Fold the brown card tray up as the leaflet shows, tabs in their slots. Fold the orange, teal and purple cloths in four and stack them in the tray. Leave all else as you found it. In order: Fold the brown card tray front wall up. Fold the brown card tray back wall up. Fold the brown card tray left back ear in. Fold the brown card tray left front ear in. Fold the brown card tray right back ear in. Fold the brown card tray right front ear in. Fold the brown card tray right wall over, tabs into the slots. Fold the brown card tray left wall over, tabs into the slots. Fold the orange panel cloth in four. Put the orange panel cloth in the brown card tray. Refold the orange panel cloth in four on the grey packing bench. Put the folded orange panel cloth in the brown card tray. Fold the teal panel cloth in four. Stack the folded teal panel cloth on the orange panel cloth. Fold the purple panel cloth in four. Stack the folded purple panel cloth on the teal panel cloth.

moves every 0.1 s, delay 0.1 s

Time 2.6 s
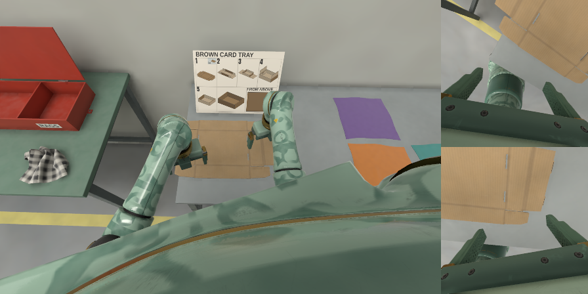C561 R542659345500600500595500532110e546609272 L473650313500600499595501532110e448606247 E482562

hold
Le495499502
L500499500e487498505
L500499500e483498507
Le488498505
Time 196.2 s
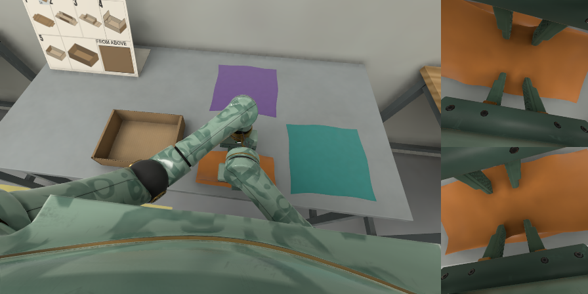C563 R515651303502598521600500490034e561610237 L514653319498598480401500510032e461598282 E507563

hold
R500501500500500500503
hold
hold
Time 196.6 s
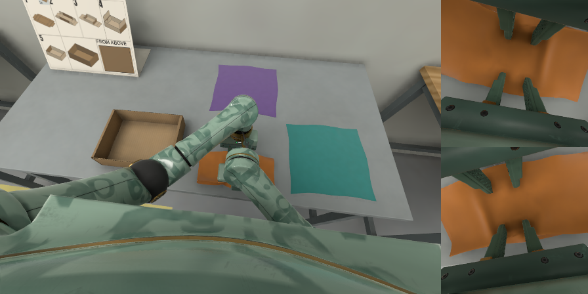C563 R514652303502598521600500490032e561610237 L514653319497598480401500510033e461598282 E507563

hold
hold
R501502500
hold
L499503498
R501503500
R501503500500500500496 L500503499499500500495
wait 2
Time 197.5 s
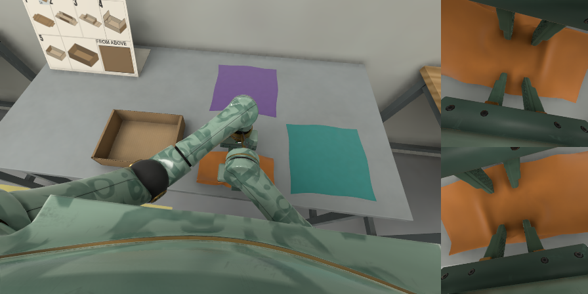C563 R514652303502598521600500490029e561610237 L514653319497598480401499510028e462598282 E507563

hold
R500503500500500500495 L499503499500500499495
hold
R500502500
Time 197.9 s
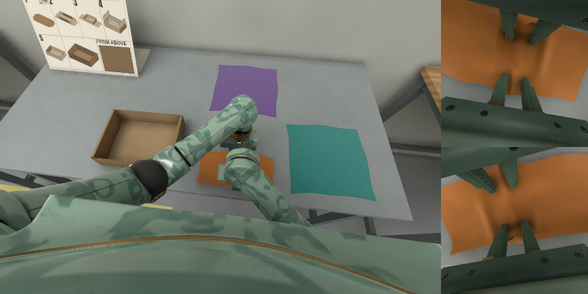C563 R514652303502598521600500490025e561610237 L514653319498598480401500510024e461598282 E507563

hold
R500503500499500500495 L500504499499500500496
hold
L500503499
L500503499500500500500
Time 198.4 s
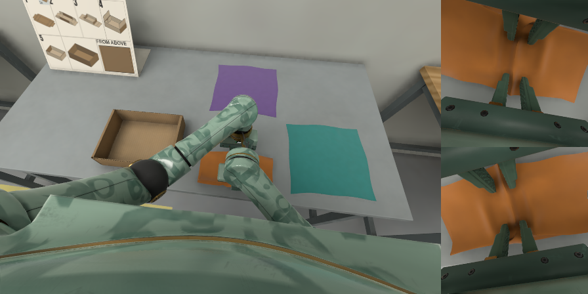C563 R514652303502598521600500490020e561610237 L514653319498598480401500510021e461598282 E507563

R500503500500500500494 L500503499500500500494
hold
hold
hold
R501502500500500500495 L500503499499500500495
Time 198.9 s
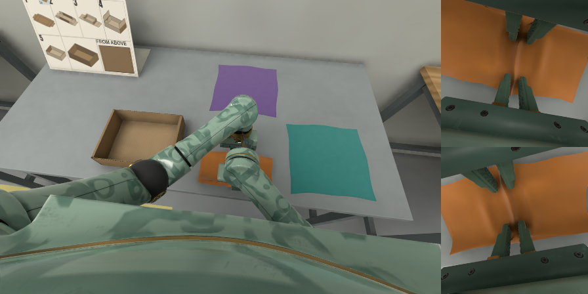C563 R514652303502598521600500490015e560610237 L514653319498598480401500510016e461598282 E507563

hold
R501503500
hold
R500503500500500500494 L499503499500500500494
R500503500500500500494 L499503499500500500494
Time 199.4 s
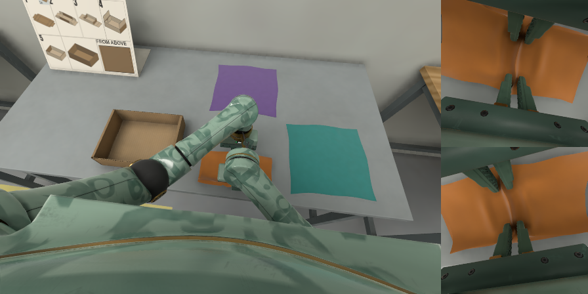C563 R514652303502598521600500490011e561610237 L514653319497598479401500510012e462598282 E507563

hold
hold
hold
L499504499
hold
hold
L499503499
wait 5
L499504499
hold
L499503499
hold
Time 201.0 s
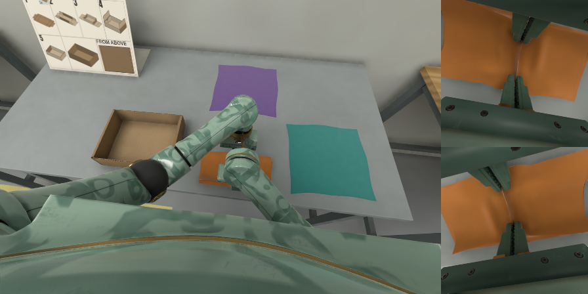C563 R514652303502598521600500490003e561610237 L514653319498598480401500511004e461598282 E507563

hold
hold
hold
hold
L499504499
hold
L499503499
hold
hold
hold
hold
L499504499
hold
L499503499
hold
hold
hold
hold
L499504499
hold
hold
L499503499
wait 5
L499504499
hold
hold
L499503499
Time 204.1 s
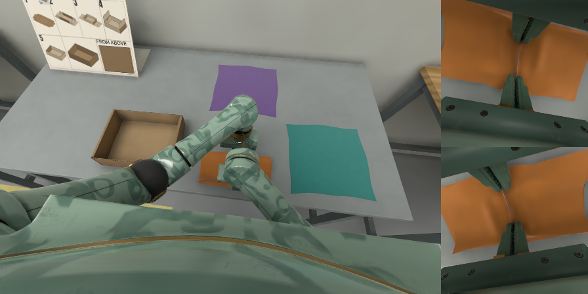C563 R514652303502598521600500490003e561610237 L514653319498598480401500511004e461598282 E507563

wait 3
R501497500 L499498499
R501492501 L499493499
R500488501 L500489500
R499487500 L500487501
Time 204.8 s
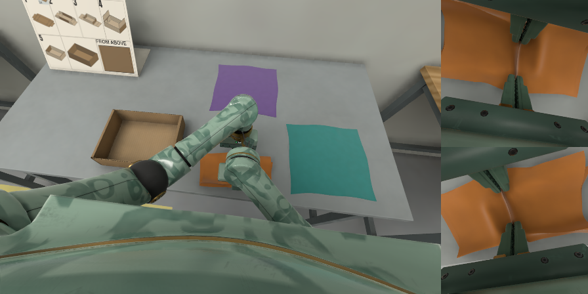C563 R515650303502598521600500490003e560610236 L514652318497598479401500511003e461598281 E507563

R499487500 L500487501
R500488500 L501487501
R500488500 L501488500
R500487501 L500488500e497498504
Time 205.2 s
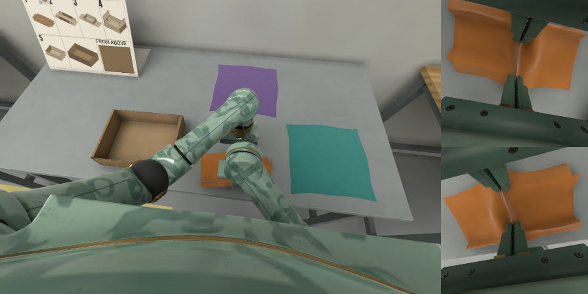C563 R515645303502598521600500490003e556610235 L514646319497598480401500510003e462598282 E507563

R500487501e495499502 L500488500e495497507
R499488500e497499504 L500488501e495496507
R500488500e497499504 L501487501e496496508
R500488501e496499503 L501488500e496496507
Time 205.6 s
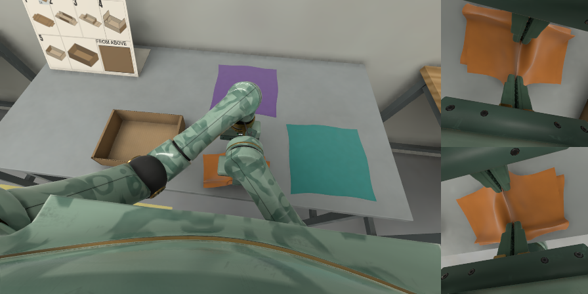C563 R514639303502598521600500490003e554610236 L514641319498598480401500510003e461596284 E507563

R500493500e497499502 L500493500e497498504
hold
hold
hold
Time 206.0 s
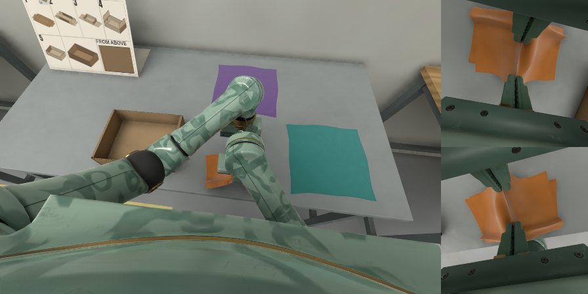C563 R514636303502598521600500490003e553610237 L514638319497598480401500510003e460595286 E507563

R500508500 L500508499
R500516500 L500516500
R500515499 L500515500
R500509499500500500521 L500510500500500499522
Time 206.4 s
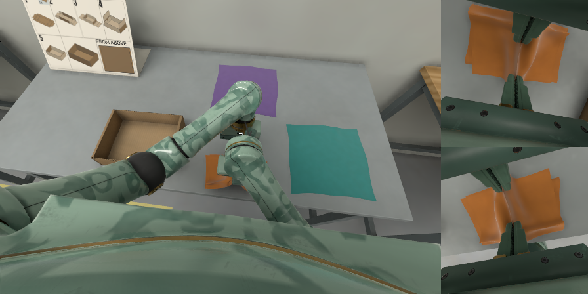C563 R514640303502598521600500490003e555610237 L514642319497598479401499510003e460596286 E507563

R500505500
hold
L500500500
R500499499500500500503 L500499500501499501500
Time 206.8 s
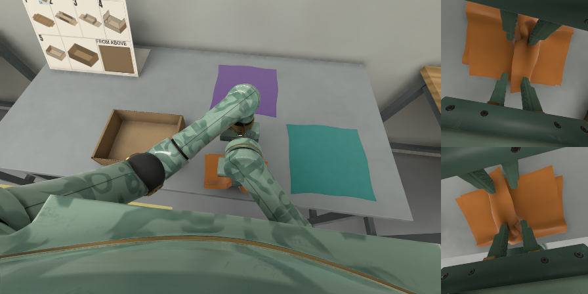C563 R514642303502598521600500490024e557610238 L514644319498598479401500510025e460596285 E507563

R500495499499496500500 L499495500502495501500
R501490499499491499500 L499491500503491501504
R502485499499490498500 L497486500503489501500
R503483499498490498504e492499502 L497483501503488502500e494499504
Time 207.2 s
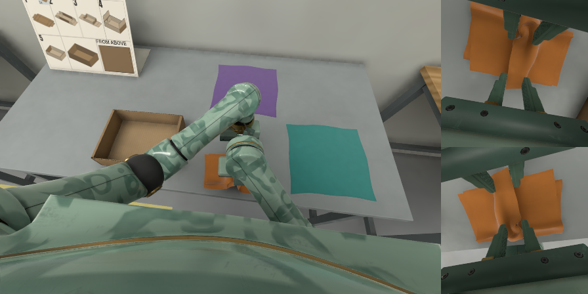C563 R515639303501598520600499499027e557610238 L514641320498598482400499501029e459597285 E507563

R504485499498489498500 L496484501503489502500e489496510
R505489499498489498503 L495488501502489502505e486495512
R505494499498487498500 L495494500502486501500e485495511
R506498500498484498504 L494499499502483501504e484497509
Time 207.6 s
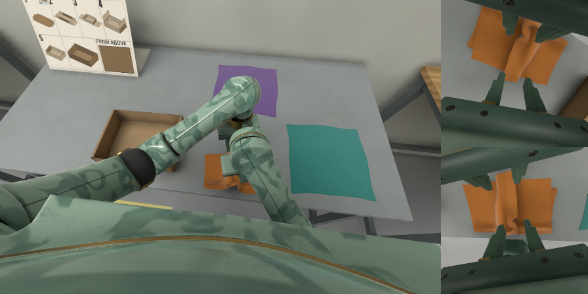C563 R517634302501599517599496515034e554610238 L512635320499599486402496483034e455596288 E507563

R508500500498482498500 L493500498501483501500e486500504
R509501501497482499503 L492501496501483501503
R510501502497482499500 L491501495501482501500
R511502502498482499503 L489501494501482501503
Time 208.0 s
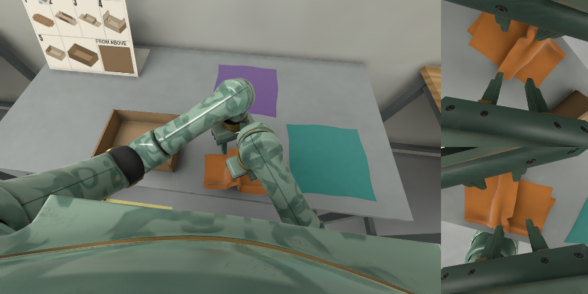C563 R520634303499599514591495542041e558610240 L508636319500599489410496457041e448596289 E507563

R512502502498482499500 L488501494502483501500
R513502503498483499504 L488502493502483501504
R513502503497483499500 L488503492501482501500
R513502503497482498503 L488503493501482501503e488506490
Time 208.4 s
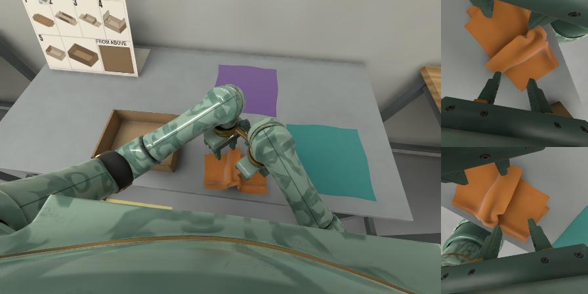C563 R525635304498599510576495565048e565609244 L503636316501600493424496435048e442598287 E507563

R512502504498482498500 L487503493502483501500e489506489
R512503503498482499503 L488502492502483501503e489505490
R511503503498482499500e523493513 L489503493501482501500
R510503503498483499504e527491517 L491504494501482501504
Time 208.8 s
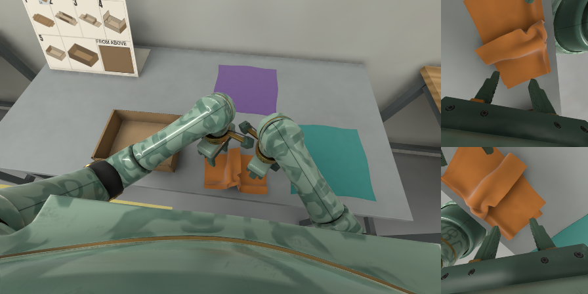C563 R531636306498600506555496583054e571608248 L498638313502600496445497417054e436600282 E507563

R509503503497483499500e525490517 L492504495502483501500
R507503502497482499503e520490515 L493504495502483501503
R505503501498482499500e513493510 L495504496502482501500
R504504501498483499500e506496505 L497505497501483501500
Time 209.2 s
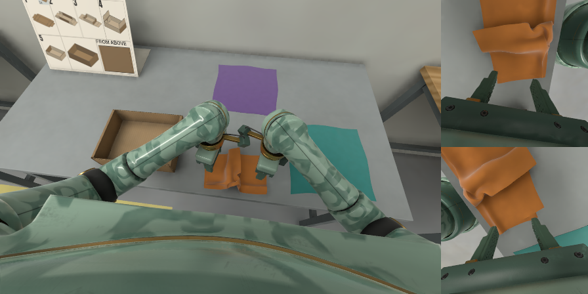C563 R534637307499600502531498595061e582604255 L495639311501600499469499405061e433602278 E507563

R502506501498488499500 L498506498501489501500
R501508501499494500500 L499508498500494501500
R499511500500497500500 L500511498500496500500
R499513500501497500500 L502513499500496500500
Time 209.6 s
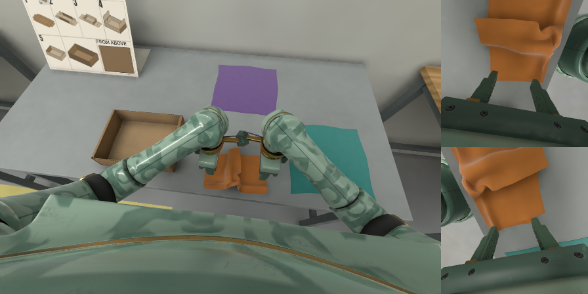C563 R535641308500600499515501599061e583603256 L494643310500600500485500401061e433603275 E507563

R498514501501496501500 L502514499500496500500
R499514500500496500500 L502514499500497500500
R499509500500498500500 L501509500
hold
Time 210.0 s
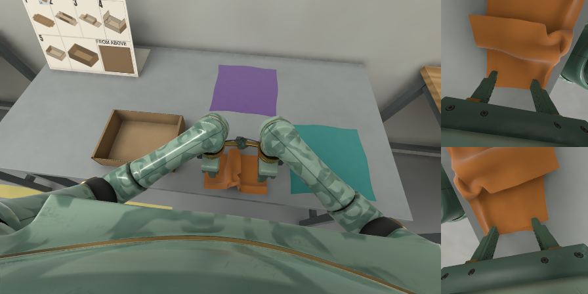C563 R534647308500600500510500599061e582604254 L495649310499600500490500401061e434604274 E507563

hold
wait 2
R500503499 L500503499
R499507498 L500507499
R499509497 L500508500
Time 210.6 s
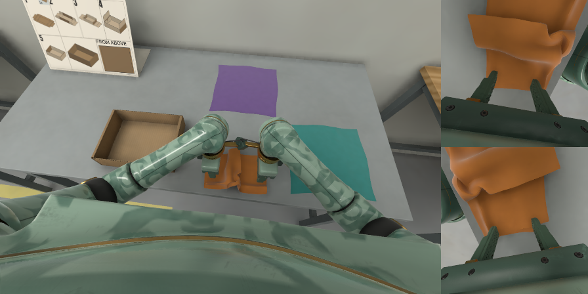C563 R534648308500600500510500599061e582604254 L495650310500600500489500401061e433604273 E507563

R500508498 L500508500
R501504499
hold
hold
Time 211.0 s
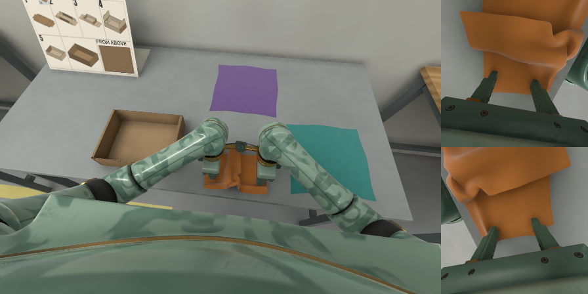C563 R534651307500600500510500599061e582604253 L495653309499600500490500401061e433604273 E507563

hold
R500500500 L500500500
L500501500
R500501500
L500501500
R500501499 L500502500
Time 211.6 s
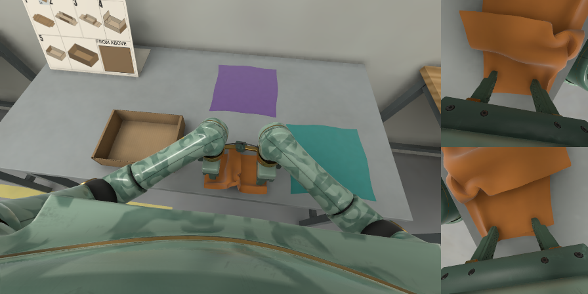C563 R534651307500600500510500599061e582604253 L495653310500600500490500401061e433604273 E507563

R500501499
R501502500 L499501500
R501502500 L498501500
R502501500 L497501500
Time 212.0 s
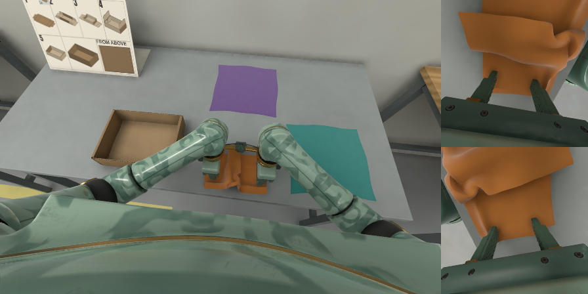C563 R534652307500600500510500599061e582604253 L495654310500600500489500401061e433604273 E507563

R503501499 L496501500
R504501499 L495501500
R504501499 L494501500
R505501499 L494501500
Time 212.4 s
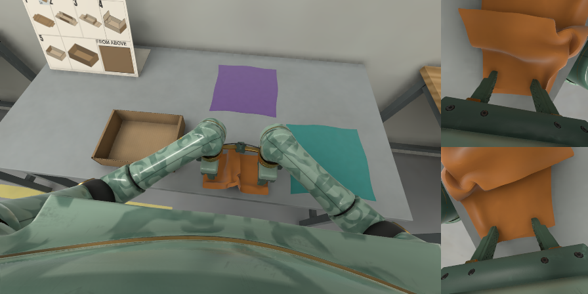C563 R536652307500600500510500599061e583604252 L494654310500600500489500401061e432604273 E507563

R505501499 L493501501
R506501499 L493501501
R507501499 L492501500
R507501498 L492501500
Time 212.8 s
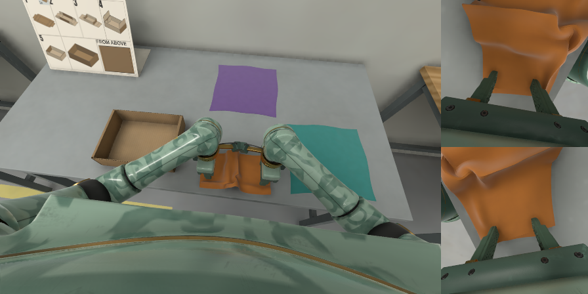C563 R538652307500600501510499599061e585604252 L491654310500600500490500401061e430604273 E507563

R507501498 L491501501
R508501499 L490501501
R509501499 L490501501
R507501499 L492501501
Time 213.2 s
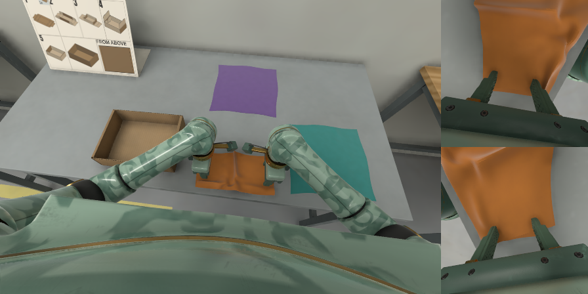C563 R541652307500600501510500599061e588603251 L487654310500600500489500401061e427604272 E507563

hold
hold
hold
R501495500 L498495499
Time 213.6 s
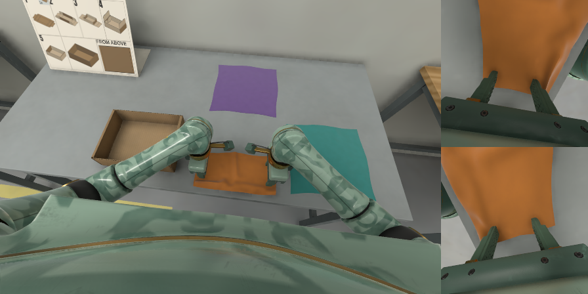C563 R542652307500600501510500599061e589603250 L486654311500600500490500401061e425604272 E507563

R501489500 L498489499
R500487500 L500487500
R500489499500501500500 L500489500500501500500
R499492499501507501500 L501492500500507500500
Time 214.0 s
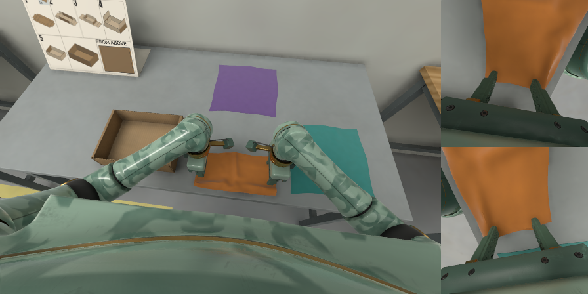C563 R543648307500600500510500599061e589603251 L485649311500600500489500401061e425603272 E507563

R497495499502514502500 L502495500499514500500
R494496499503517502500 L505496501499517500500
R493496498504517502500 L507497502499517499500
R491496496504517502500 L509497502499517499500
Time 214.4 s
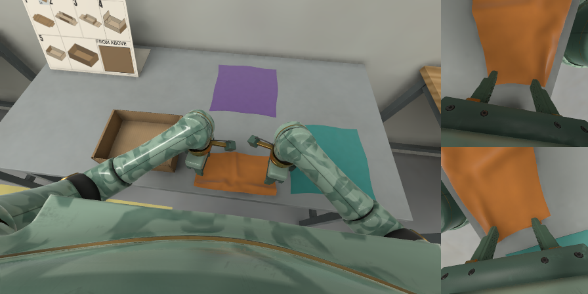C563 R541645306497600504530497595061e589603249 L487647311500600499469499405061e425602275 E507563

R489497495503517502500e488507489 L510496502500517500500
R487497495503517502500 L511496503500517500500
R486497494504517502500 L513497504499517499500
R485496494504517502500 L514497503499517499500
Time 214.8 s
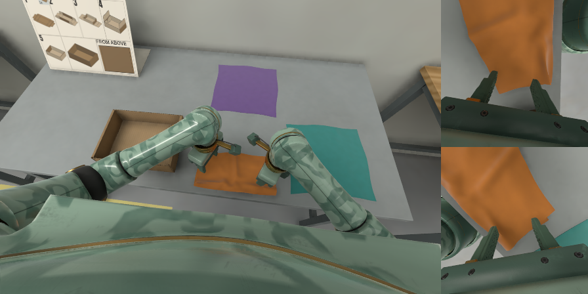C563 R536644304496599511554493584061e585606244 L491646312500600498446498416061e428601279 E507563

R485497494503517502500 L514497503499517499500e514499506
R485497494503517502500 L515497504500517499500
R485498493504517502500 L515498504500517500500
R485498494504517502500 L515498503499517500500
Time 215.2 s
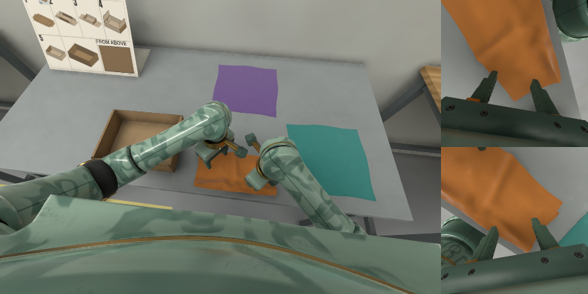C563 R530643301496599517575492566061e578608239 L498645314501600496426498433061e433600283 E507563

R484498494504517502500 L515498503499517499500
R485498495503517502500 L514499503500516499500
R486498495503517502500 L514499502500516499500
R488499496504517502500 L512499502499517500500
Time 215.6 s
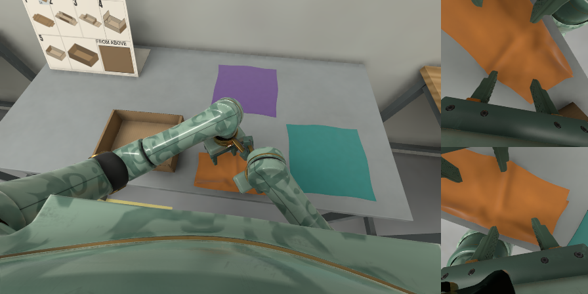C563 R523642299498597523589491544061e570610234 L504645316500600495411498454061e439598286 E507563

R489499497504517502500 L511498502499517499500
R491499499504517502500 L510499501500517499500
R492499499503516502500 L509499500500517499500
R493500500502513502500e491500497 L507500499499513499500
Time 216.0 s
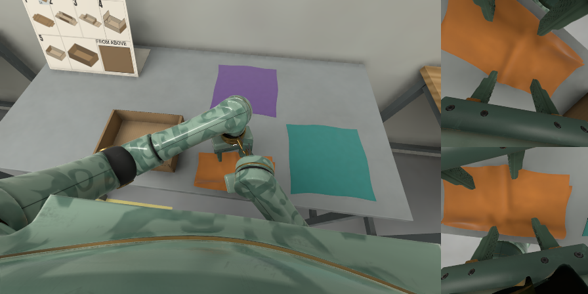C563 R519642298502596528598493519061e563611229 L509644316499600494402498479061e444596289 E507563

R494502500501509502500 L505502499499510500500
R494504501501508502500 L505505499500509500500
R495507500501508502500 L505507498500508499500
R495508500501507502500 L505508498500508499500
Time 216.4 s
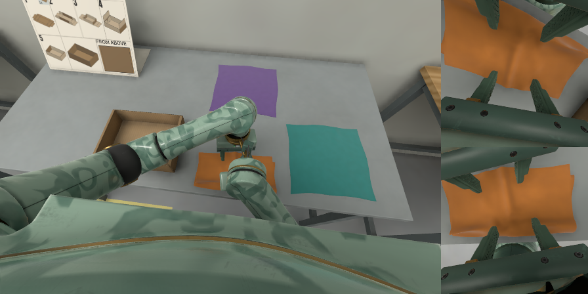C563 R516643298503595530600496504061e559611228 L511646316499600492400498495061e446595290 E507563

R496509501501507503500 L504509498500508499500
R497510501501507503500 L504510498499508499500
R497510501501507502500 L503510498499508499500
R498506501 L502506498
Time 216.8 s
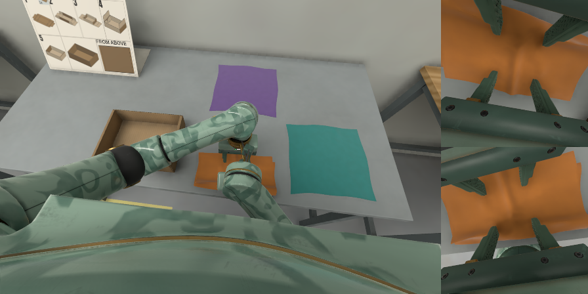C563 R514648299503595530600499493061e559611227 L513650315499600491400500507061e448596289 E507563

Le502503496
hold
hold
R500500499 L499500500
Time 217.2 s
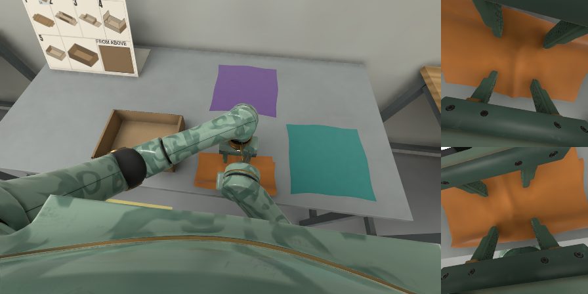C563 R514649299503595531600500490061e559611227 L513651315499600491400500510061e449596288 E507563

R500504499500501500500 L499504500
R501507499 L500508500
R501506500 L500507499
R501504501 L500505499
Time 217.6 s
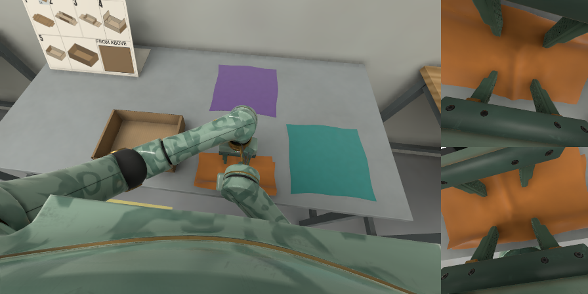C563 R514651299503595531599500490061e559611227 L513653315499600491400500510061e449596288 E507563

R500503501 L500504499500501500500
R500503501
R500503501
R501503501500500500493 L500503500500500499493
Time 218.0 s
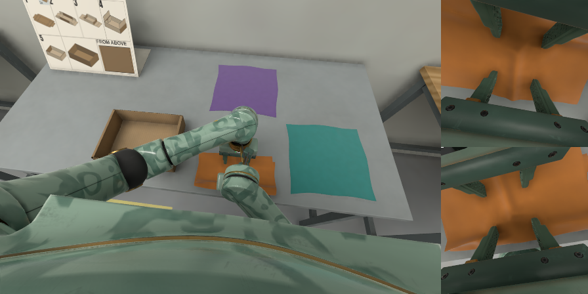C563 R514652299503595531599500490061e560611228 L513654315499600492401499510061e449596288 E507563

hold
L500503499499500500500
R500503500
R500503500500500500493 L500503499499500499493
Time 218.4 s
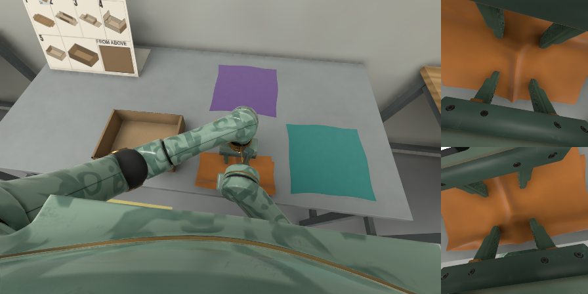C563 R514652299503595531599500490054e560611228 L513654315498600492401499510054e450596288 E507563

hold
R500502500500499500494 L499503500500500500494
hold
R501503500499500501493 L500503499499500500493
